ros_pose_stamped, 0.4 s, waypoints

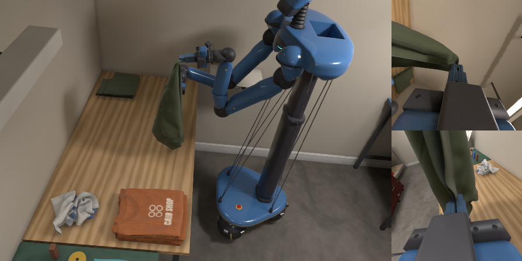R 621 106 346, 17 91 -37, 98 -18 1, 7. L 589 194 673, 98 4 -18, 17 6 98, 3. Base. Camera 553 1621 1479, -4 -75 -66, -99 -3 10
right_pose: {position: {x: 0.6207, y: 0.1057, z: 0.3456}, orientation: {x: -0.635, y: -0.532, z: -0.432, w: 0.357}}
right_gripper: {position: 0.0071}
left_pose: {position: {x: 0.5891, y: 0.1944, z: 0.6727}, orientation: {x: 0.518, y: 0.566, z: 0.450, w: 0.457}}
left_gripper: {position: 0.0030}
base: {forward: 0.0000, left: 0.0000, turn_left: 0.000}

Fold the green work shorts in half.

right_pose: {position: {x: 0.6217, y: 0.1057, z: 0.3453}, orientation: {x: -0.636, y: -0.532, z: -0.429, w: 0.357}}
right_gripper: {position: 0.0051}
left_pose: {position: {x: 0.5902, y: 0.1933, z: 0.6725}, orientation: {x: 0.522, y: 0.567, z: 0.446, w: 0.455}}
left_gripper: {position: 0.0046}
base: {forward: -0.0002, left: -0.0004, turn_left: -0.001}
